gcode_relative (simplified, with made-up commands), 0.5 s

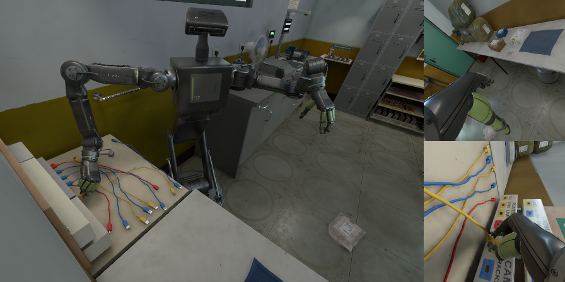R 281 -604 56, 34 -60 -73, 89 45 5, 3, tips 16 35 124, 16 59 126, 7 45 63, -10 43 56, -22 43 50. L 499 313 391, 0 0 -100, -100 0 0, 96, tips 15 12 123, 21 -106 124, 4 -106 125, -13 -107 122, -28 -104 102. Base. Camera 948 -364 763, -72 36 -59, 39 92 9

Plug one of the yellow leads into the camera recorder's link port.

T1 G91 G1 X3.2 Y-4.2 Z-0.1 A0.0 B0.0 C0.0 S0.0
T1 M100 (thumb) 0.7 6.8 -3.6
T1 M100 (index) 0.9 -7.1 -3.8
T2 G91 G1 X-0.3 Y0.7 Z-0.1
